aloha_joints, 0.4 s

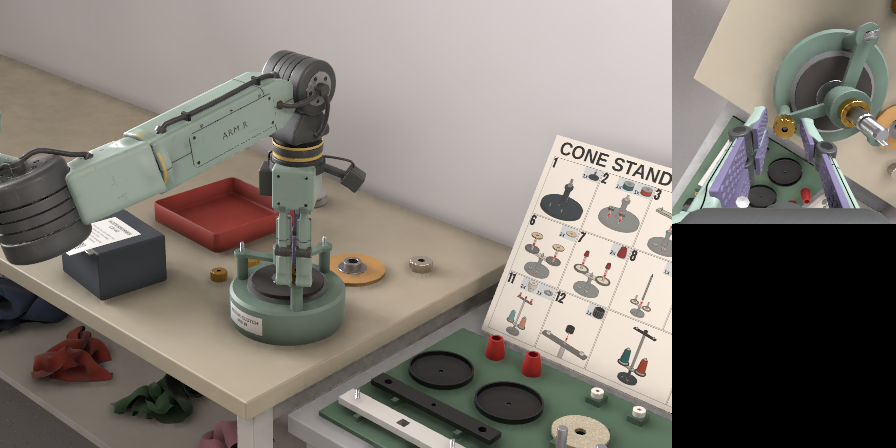R joints 110 102 -76 108 106 -100 -126, 490 -374 916, 0 0 -100, 81 59 0, 35. Torso joints 592. Base. Camera -433 -1293 1571, 67 62 -42, 69 -73 2
[1.924, 1.776, -1.322, 1.879, 1.844, -1.742, -2.199, 0.29, 0.592, 0.000, 0.000, 0.000]

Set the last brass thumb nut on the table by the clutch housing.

[1.948, 1.887, -1.397, 1.876, 1.926, -1.637, -1.278, 0.29, 0.591, 0.000, 0.000, 0.000]
